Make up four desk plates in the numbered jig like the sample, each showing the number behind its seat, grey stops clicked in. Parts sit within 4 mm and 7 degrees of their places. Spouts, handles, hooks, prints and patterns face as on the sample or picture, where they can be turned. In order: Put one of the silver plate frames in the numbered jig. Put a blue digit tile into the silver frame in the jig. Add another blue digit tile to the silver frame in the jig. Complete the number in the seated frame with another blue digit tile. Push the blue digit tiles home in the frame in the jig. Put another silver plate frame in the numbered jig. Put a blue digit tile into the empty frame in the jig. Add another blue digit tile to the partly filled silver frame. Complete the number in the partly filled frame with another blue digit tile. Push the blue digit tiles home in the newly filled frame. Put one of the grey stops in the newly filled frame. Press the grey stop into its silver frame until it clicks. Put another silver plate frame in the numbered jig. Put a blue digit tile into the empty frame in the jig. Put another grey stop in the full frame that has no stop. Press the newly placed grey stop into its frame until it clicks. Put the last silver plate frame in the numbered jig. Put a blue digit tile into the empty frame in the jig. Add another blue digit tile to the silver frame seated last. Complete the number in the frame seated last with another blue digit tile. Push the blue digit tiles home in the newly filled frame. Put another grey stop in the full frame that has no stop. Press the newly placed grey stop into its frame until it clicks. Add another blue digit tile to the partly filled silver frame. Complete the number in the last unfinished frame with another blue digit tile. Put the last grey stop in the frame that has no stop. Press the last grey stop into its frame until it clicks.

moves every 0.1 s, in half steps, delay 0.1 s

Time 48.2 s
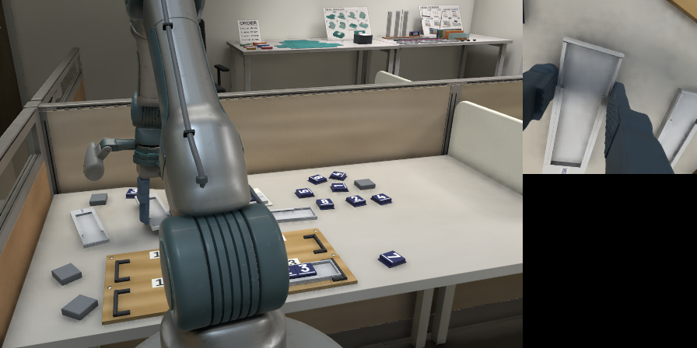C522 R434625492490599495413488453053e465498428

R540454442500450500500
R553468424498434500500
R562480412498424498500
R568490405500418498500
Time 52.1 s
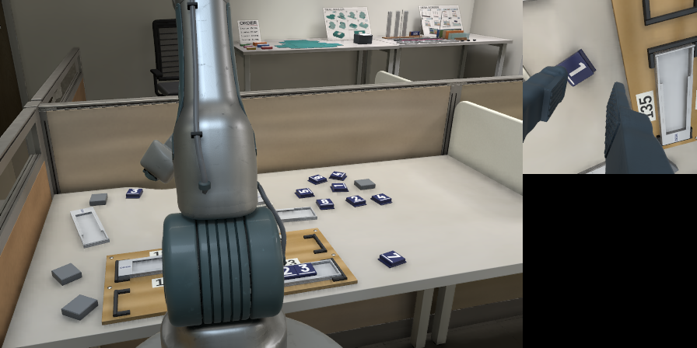C522 R463618488493599490463488408044e479493425

R495500628504558502500
R495500628506558502500
R497500628506560502500
R495502626506560502500
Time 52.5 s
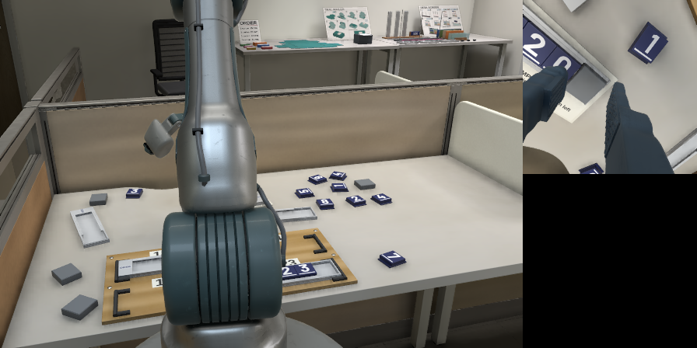C522 R462618516488599496427488433044e479507440

R493510624506558502500
R493518612506552500500
R496524594504544500500
R497526568504532500500
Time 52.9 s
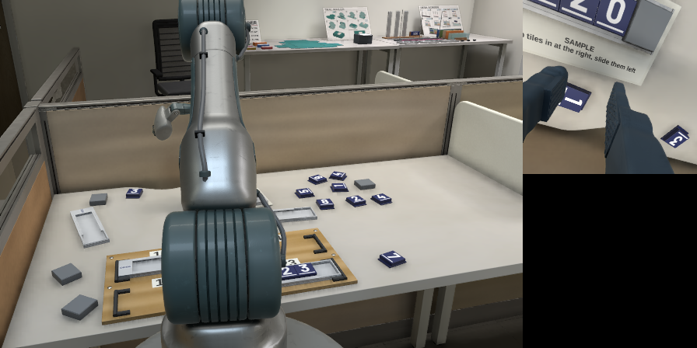C522 R461621542487599502406488468044e479525453

R498524544506520500500
R497512520
R498502504502502500500
hold
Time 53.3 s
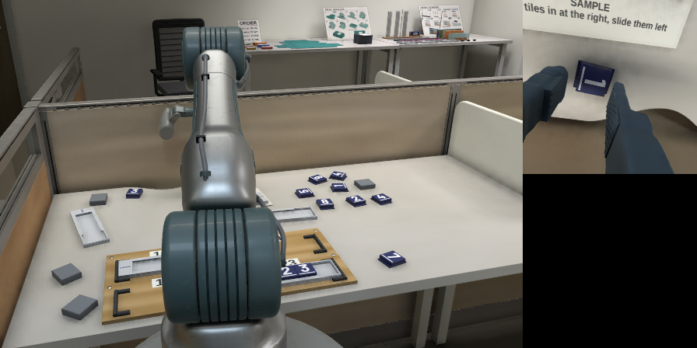C522 R461625551487599506403489480044e478532457

hold
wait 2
R498496496
hold
R498496496
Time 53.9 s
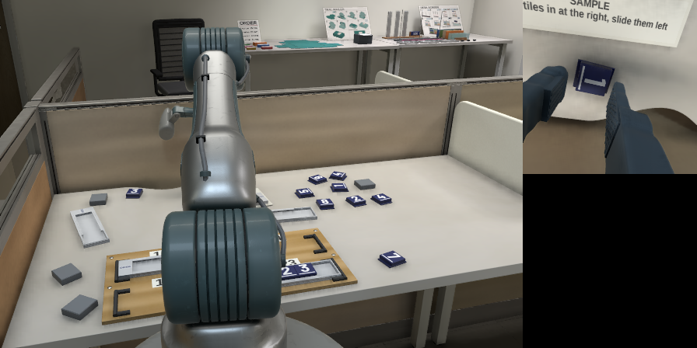C522 R461625550487599506403488480044e478532456

hold
hold
R498508498
R498520496
R500526496
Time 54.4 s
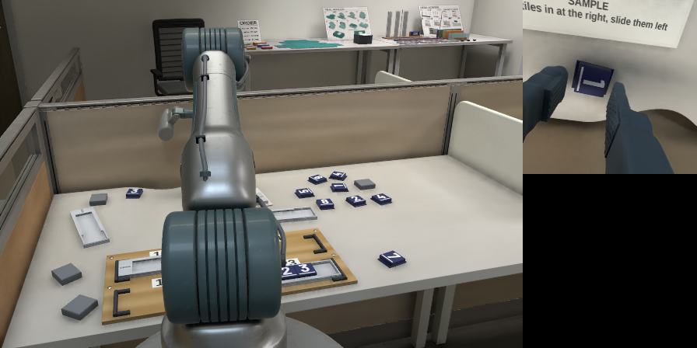C522 R461628550487599506403488480044e478533457

R500524498
R500516498
R500504498502500500484
hold
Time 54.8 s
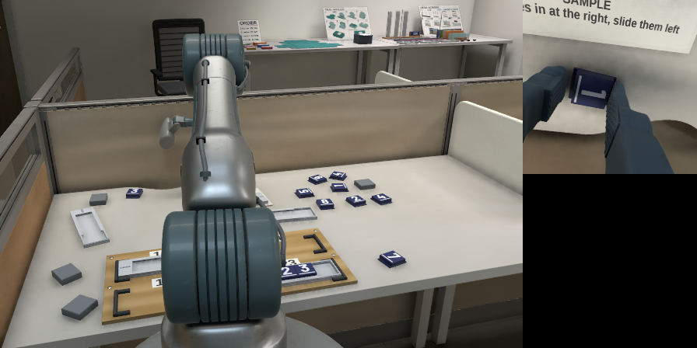C522 R461632550487599506403489480044e478534458

R500496498
hold
hold
R500498496500500500492
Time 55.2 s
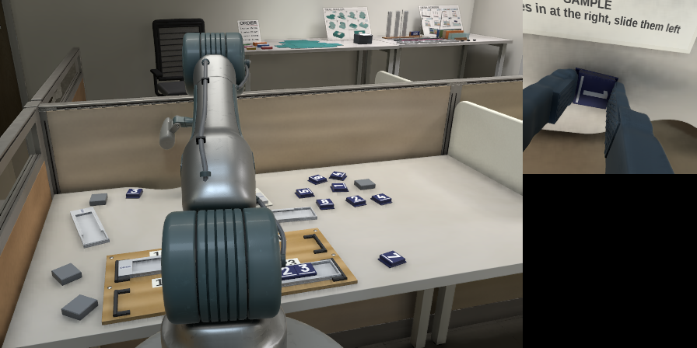C522 R461632550487599506403489480035e478534458

hold
hold
hold
R500478496500502500500
R500458490500504500500
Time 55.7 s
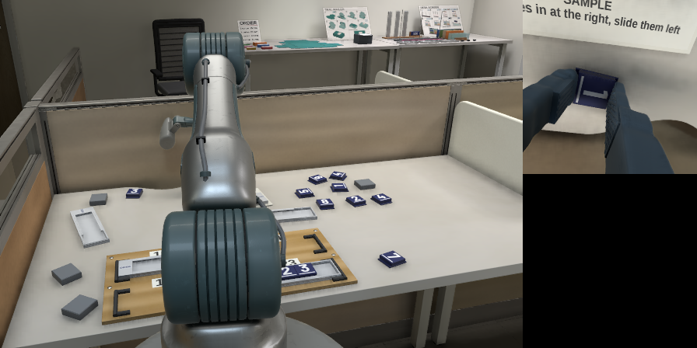C522 R461631550487599506403488480035e478533457

R501444474500512498500
R502446452500522498500
R503454422500536500500
R506468396500548500500
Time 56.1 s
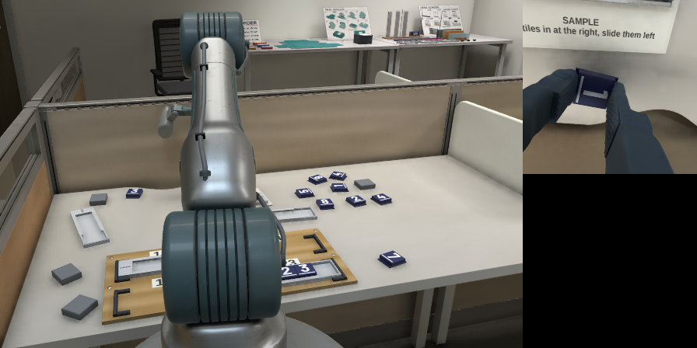C522 R461621543488599508401489493035e479517448

R507480378500558498500
R507490370498562498500
R507496366496562498500
R507498366496562498500
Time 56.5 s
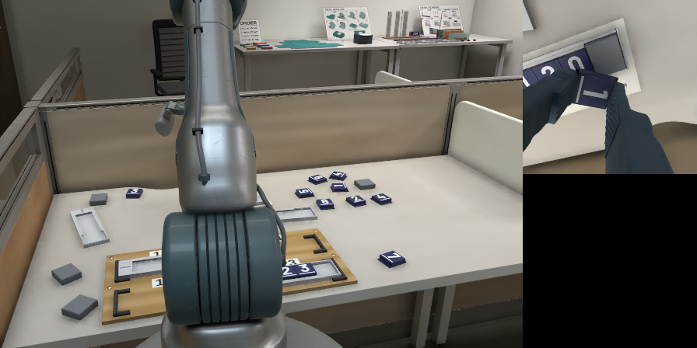C522 R463618517493599513407489536035e478497430

R507498366498564498500
R507498366498564498500
R507502366496564498500
R507508370496562498500
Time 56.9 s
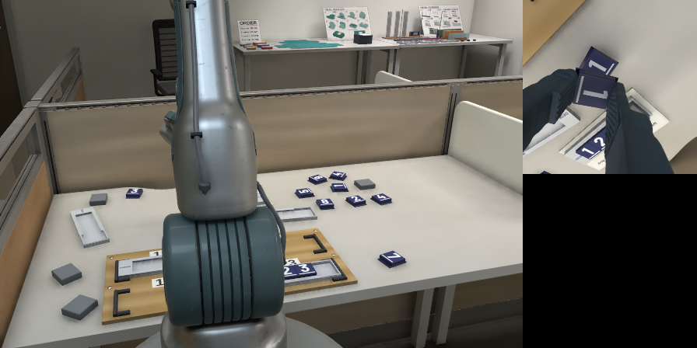C522 R465618488500599515434489575035e478485412

R509514384498556500500
R508518402498548500500
R505520428498534500500
R502520454498522498500
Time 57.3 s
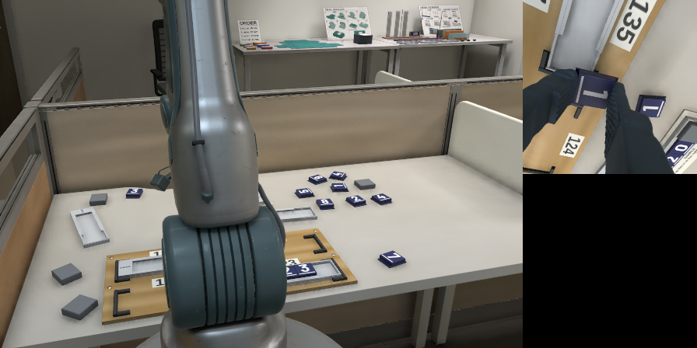C522 R466621465505599513468489594035e477481403

R501512476
R500502492498502500500
hold
hold
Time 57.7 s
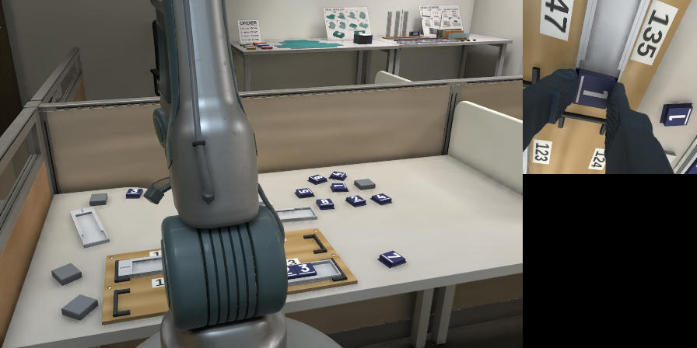C522 R466624461506599512475490596035e477481403

hold
R500498498
hold
R502500498
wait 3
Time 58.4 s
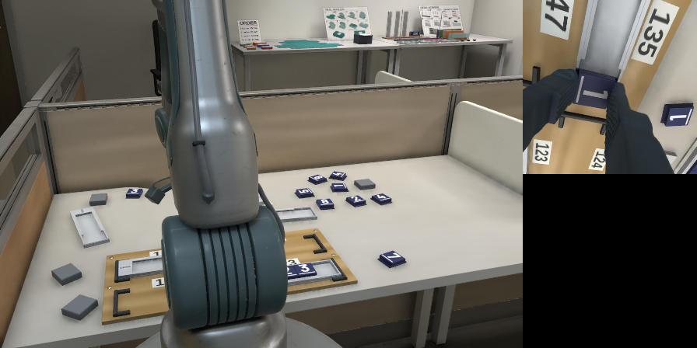C522 R467624461506599511474490596035e477481403

R496504502
R494512504
R496516502
R500516500
R502510498
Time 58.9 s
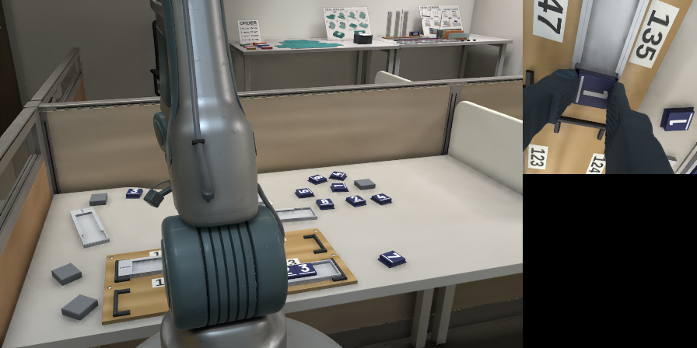C522 R466627462506599511474491596035e476483407

R500502498500500500510
R500498498500500500509
hold
hold
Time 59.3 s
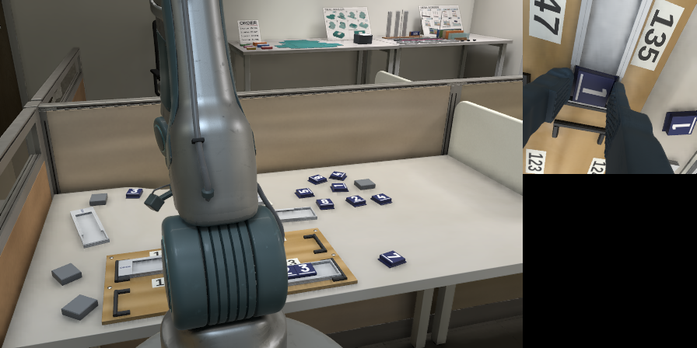C522 R466628462506599511474491596045e476483407

hold
hold
R508492500500500504500
R520486501500500506500
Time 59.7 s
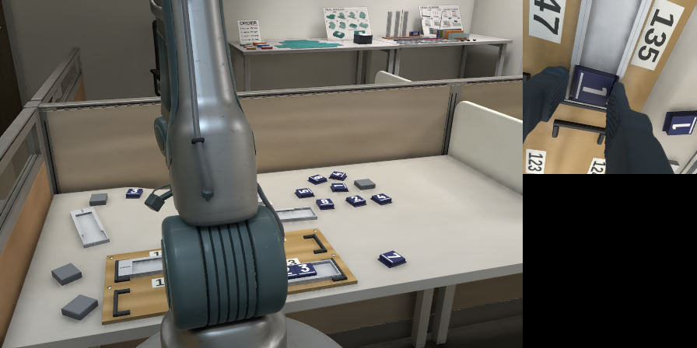C522 R467628462505599511474491596044e476483407

R542488494500500508500
R557496484498498508500
R545504480498498508500
R519508483498500506500
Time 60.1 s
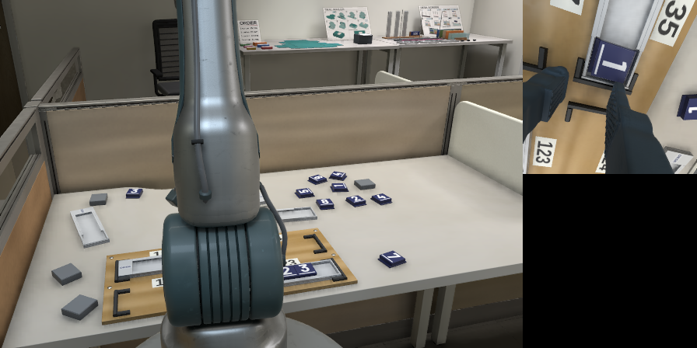C522 R476627460499599510474490596044e483481405

R497506486
R480502489500500500500
R464498489
R457498486
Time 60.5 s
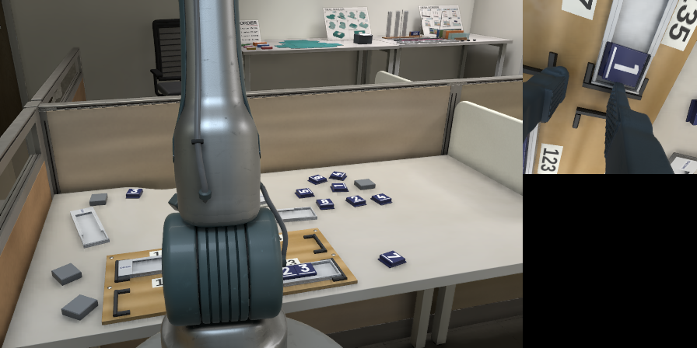C522 R473628457498600509474490596044e481481405

R455498486
R459498486
R472498491
hold
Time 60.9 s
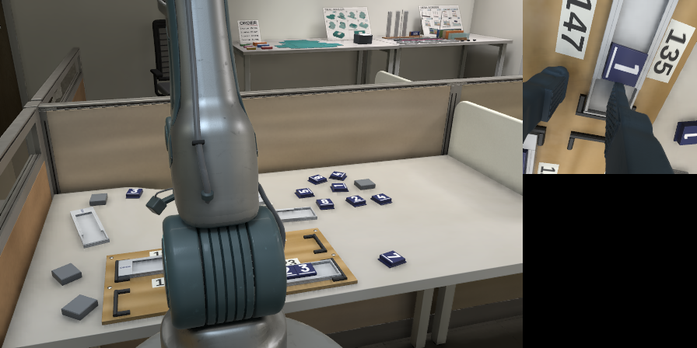C522 R464628455498600510474490596044e477481404

hold
hold
hold
R506482500
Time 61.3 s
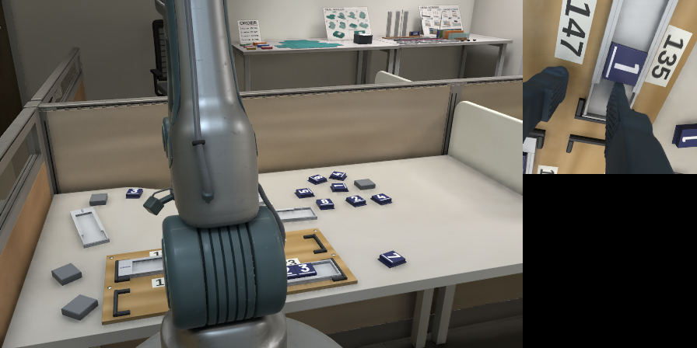C522 R464628455498600509474490596044e477481404

R510466506500496500500
R499460518502482500500
R483462531502466498500
R464470551502446494500
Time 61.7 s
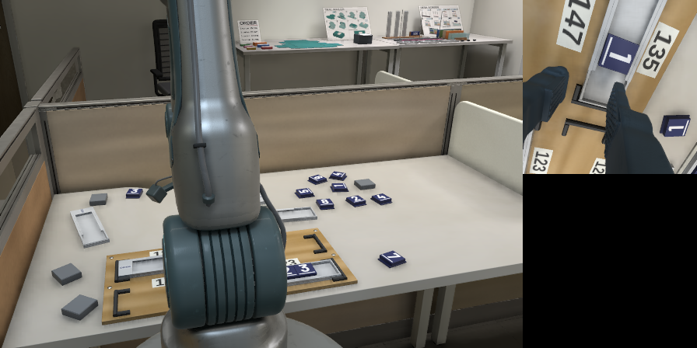C522 R464621459497599510462490592044e479479400

R453478568504430494500
R447488580504420496500
R443492584506414496500
R440496586508410498500
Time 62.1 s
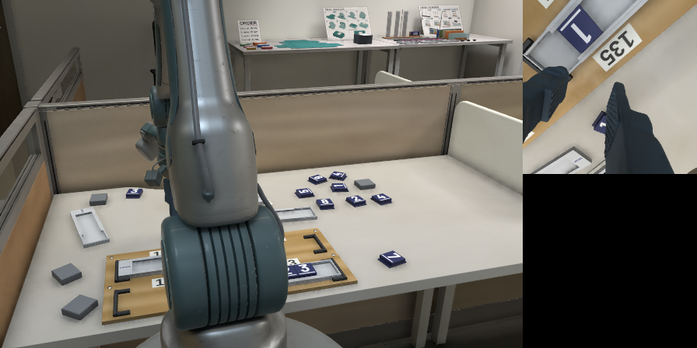C522 R452618476496599511417491555044e474484408

R440496588510408500500
R442498588510408500500
R442498588510410502500
R440498588510410504500
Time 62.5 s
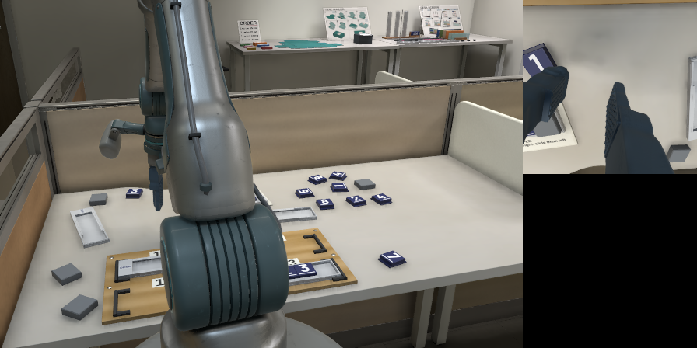C522 R439618495489599511401490489044e469491420

R440498588508410506500
R440498586508410506500
R442498588508410508500
R442502588508410508500
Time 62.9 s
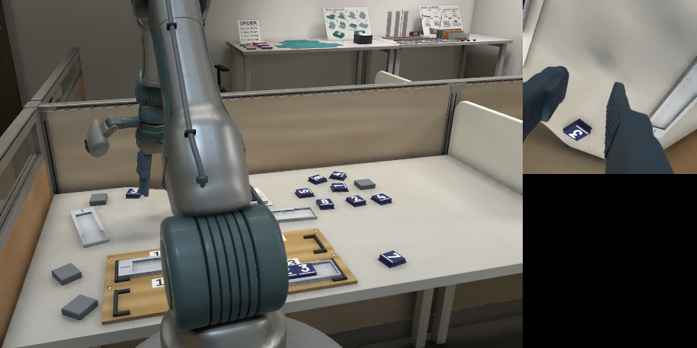C522 R426618515479598505431489428044e465504435

R442508586506412510500
R447514576504420508500
R457520564504432508500
R468522545502450506500
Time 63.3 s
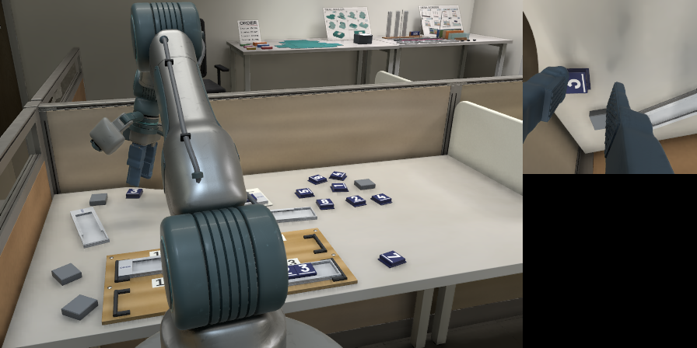C522 R415621532474596493485488402044e460528451

R481522529502470504500
R491512514502486502500
hold
hold
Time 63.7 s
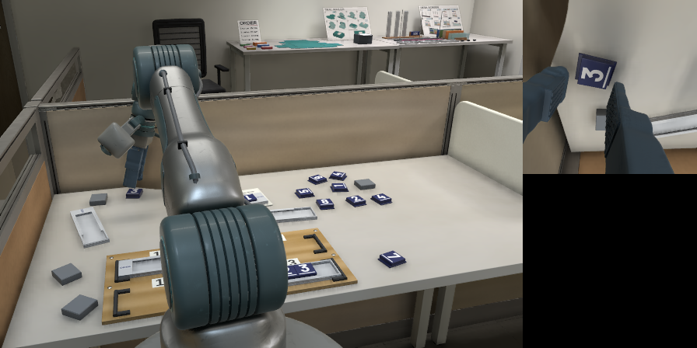C522 R412624536474596489500488401044e458539455

hold
R500510498
R498522496
R498528496
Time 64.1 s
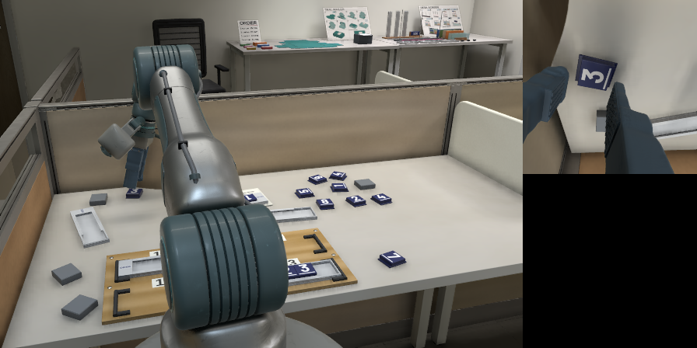C522 R412627536474596489499489401044e458540455

R500524496
R502514498
R502504498502500500485
R500500498
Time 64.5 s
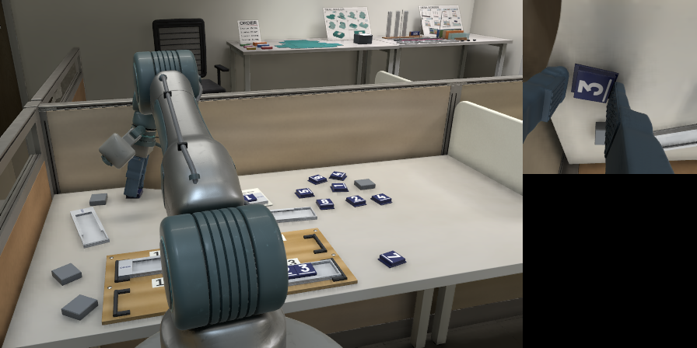C522 R412631536474596489499489401044e458541456

R500498498500500500500
R500498500
hold
hold
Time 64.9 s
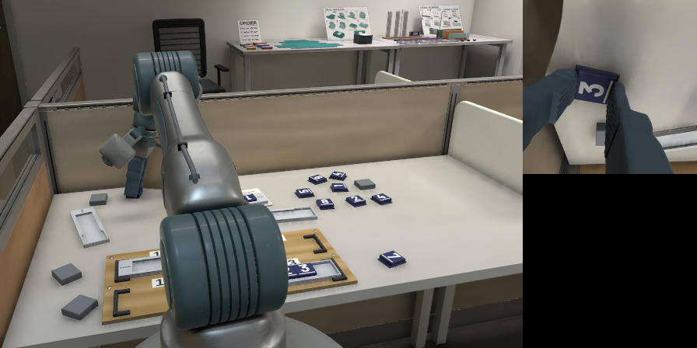C522 R412631536474596489499489401035e458542456

R500498496500500500492
hold
hold
hold
R502478496
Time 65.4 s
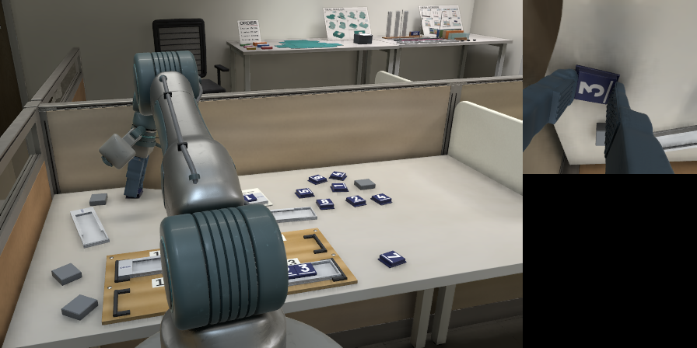C522 R412631536474596489499489401035e457542456

R504460492
R513446479500498500500
R526448461500496500500
R541456436500494500500
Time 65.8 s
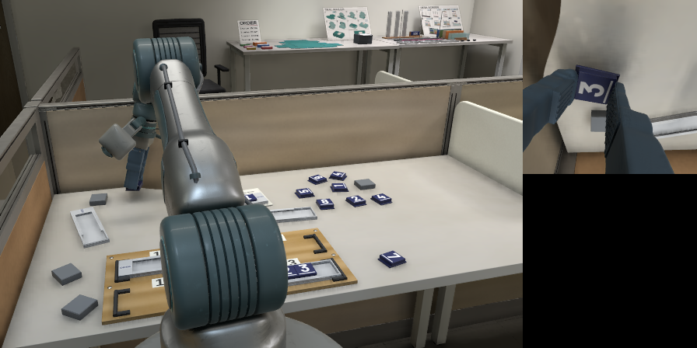C522 R415622532474596489501489401035e460531452

R553470416500494500500
R562480402500492500500
R566488395500490500500
R570494393500490498500
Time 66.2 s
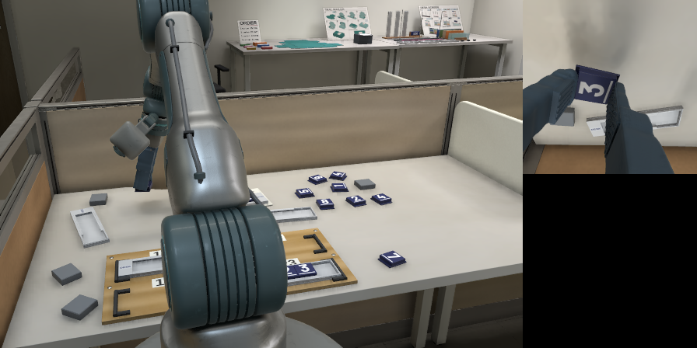C522 R428618512474596489507490401035e467509439

R570498393498490498500
R568498393498490498500
R568498393498490500500
R568498393498490500500
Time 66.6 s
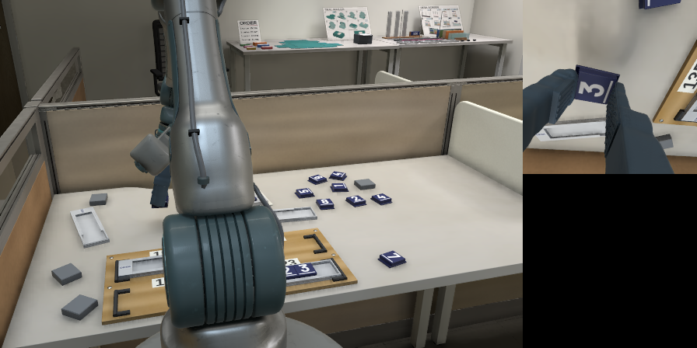C522 R443618489475596488514491401035e474494426

R568498393498490498500
R568500393500490498500
R568506395500490498500
R562512406498490498500
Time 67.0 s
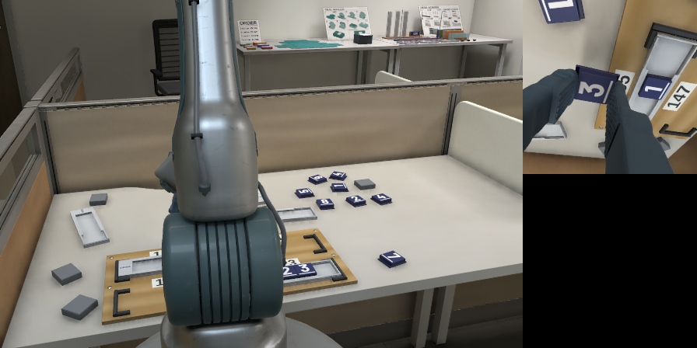C522 R458619466476596487520492402035e481485413

R551516422498492498500
R536518443498494500500
R524516463
R511510482
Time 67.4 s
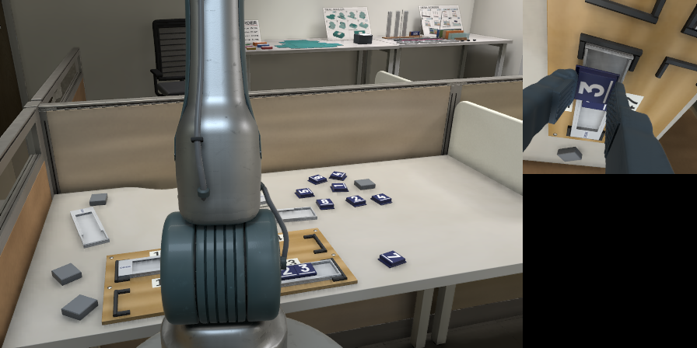C522 R466623453476596485525491404035e485483409

hold
R500498498
R500498498
R500500498
R502506498500498500500
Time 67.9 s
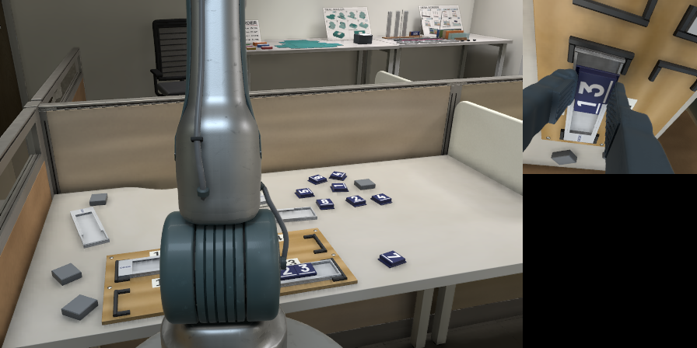C522 R467623452477596484525490404035e485483409

R502512498
R502516498
R500516498
R500510498
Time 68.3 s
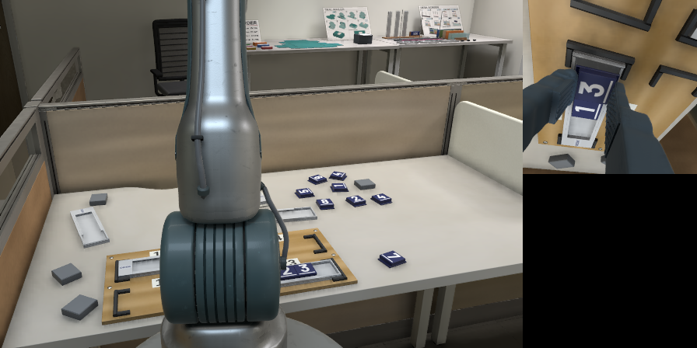C522 R467627452477596484526490404035e485485412

R500504498502500500510
R500500498502500500509
hold
hold
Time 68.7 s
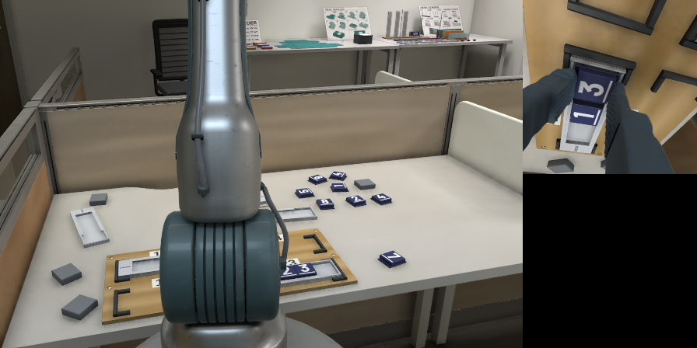C522 R467628452477596485526491404045e485485413

hold
hold
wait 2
R516492503502498490500
R532488509505498480500
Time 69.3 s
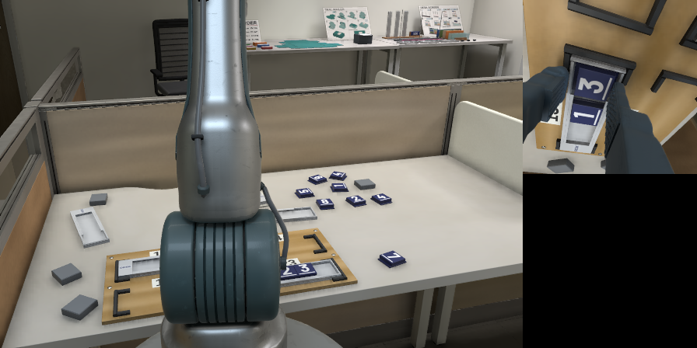C522 R469628453480597485526491404044e485485412

R543490526507498476500
R546498540507498476500
R531506537505498476500
R509510522505498478500
